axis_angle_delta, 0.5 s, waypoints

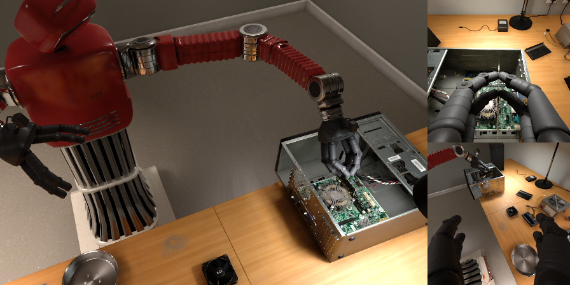R 471 -29 389, 32 76 -56, 91 -42 -4, 126, tips 18 -74 147, 18 74 147, -18 74 147, -18 -74 147. L 646 623 221, 73 -5 -68, -7 -100 0, 0, tips 18 6 146, 18 -7 146, -18 -7 146, -18 7 146. Camera 1039 71 996, -61 26 -75, 39 92 0

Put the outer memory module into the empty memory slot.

right position: 0.0 0.0 0.0
left position: -0.1 9.8 -8.1; rotation: 0.86 -0.31 0.40 0.2; gripper: 0.0; thumb: 0.0 -0.2 -0.1; index: 0.0 0.4 -0.1; middle: 0.0 0.4 -0.1; ring: 0.0 -0.4 -0.1
